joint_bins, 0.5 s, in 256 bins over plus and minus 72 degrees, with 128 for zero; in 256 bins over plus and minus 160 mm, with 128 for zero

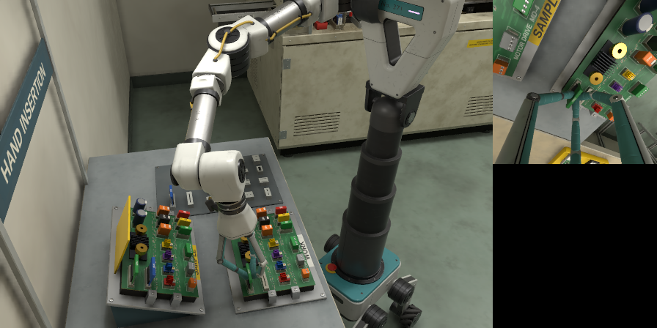R joints 79 9 -102 50 -79 70 66, 612 62 60, -8 16 -98, -88 45 15, 1, tips 0 -7 198, 2 6 194, -5 5 195. Torso joints 486. Base. Camera 1062 547 892, -53 -58 -61, -74 68 -1

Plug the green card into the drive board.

127 127 127 126 127 128 128 28 128 128 128 128 128 128 128 128 128 128 128 128 128
